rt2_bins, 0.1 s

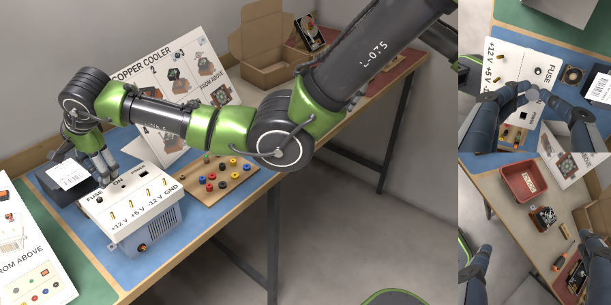R 491 -79 185, 57 14 -81, 80 -30 51, 126, tips 0 -75 146, 12 74 147, -12 74 147. L 564 601 171, -3 -2 -100, 93 37 -4, 11, tips 0 14 145, 12 -14 147, -12 -14 146. Base. Camera -107 679 703, 66 -41 -63, -57 -82 -7

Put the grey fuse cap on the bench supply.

0 128 128 128 128 128 128 0 128 128 128 128 128 128 128 128 128 128 131 127 128 130 135 255 128 130 129 128 126 129 128 126 128 128 128 128
